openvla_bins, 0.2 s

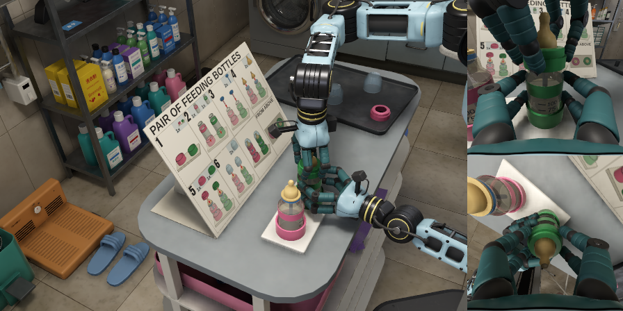R 170 23 1060, 7 76 64, -16 -63 76, 38, tips 20 -27 130, 19 28 131, -19 29 131, -19 -29 131. L 179 62 1091, -78 -36 51, 62 -54 57, 48, tips 19 31 130, 19 -33 131, -19 -33 131, -19 32 131. Base. Camera 832, -7 -76 -64

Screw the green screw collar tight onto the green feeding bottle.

128 128 128 125 90 95 106 128 123 128 128 133 128 128 133 128 128 124 128 128 128 128 128 128 128 76 128 128 128 128 128 128 128 128 128 128 128 128 128 128 128
